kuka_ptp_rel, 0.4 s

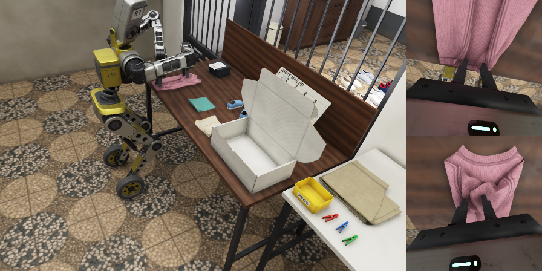R joints 98 2 -105 74 99 -77 58, 472 49 815, 5 1 -100, 21 -98 0, 32. L joints 112 12 -114 126 102 -61 107, 250 13 809, -8 -1 -100, 2 -100 1, 30. Torso joints 290. Base. Camera -378 -1591 1824, 41 64 -64, 87 -48 8

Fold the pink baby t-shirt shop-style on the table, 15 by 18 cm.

R: PTP_REL {A1 4.18, A2 1.57, A3 1.76, A4 1.34, A5 3.04, A6 -2.58, A7 -4.78}
R: GRIP(41.6)
L: PTP_REL {A1 3.26, A2 4.36, A3 4.21, A4 1.10, A5 5.18, A6 -4.53, A7 -6.78}
L: GRIP(37.0)
